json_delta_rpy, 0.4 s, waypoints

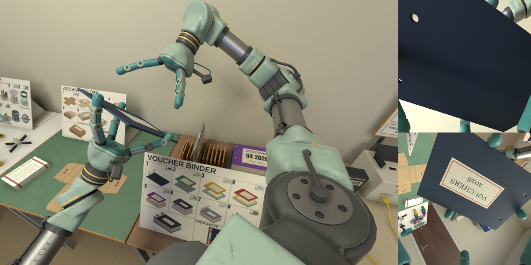R 437 -306 487, 1 75 -67, -17 66 73, 142, tips 0 -109 127, 95 55 129, -95 55 129. L 425 -231 490, -2 -76 65, -76 -41 -51, 142, tips 0 100 135, 85 -50 137, -88 -50 135. Base. Head -49 40. Camera 81 -67 724, 50 -57 -65, -75 -66 0

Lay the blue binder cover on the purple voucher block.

{"right": {"position": {"x": -2.5, "y": 5.4, "z": 0.5}, "rotation": {"roll": 1.1, "pitch": 0.5, "yaw": -0.3}, "thumb": {"thumb_x": 0.0, "thumb_y": -0.1, "thumb_z": -0.1}, "index": {"index_x": -0.2, "index_y": -0.2, "index_z": 0.0}, "middle": {"middle_x": 0.5, "middle_y": 0.2, "middle_z": 0.0}}, "left": {"position": {"x": 2.9, "y": -0.2, "z": -1.5}, "rotation": {"roll": -0.6, "pitch": 1.5, "yaw": 0.0}, "thumb": {"thumb_x": -2.0, "thumb_y": -6.0, "thumb_z": 3.9}, "index": {"index_x": -1.0, "index_y": 1.9, "index_z": 1.0}, "middle": {"middle_x": 5.9, "middle_y": 6.8, "middle_z": 4.8}}}
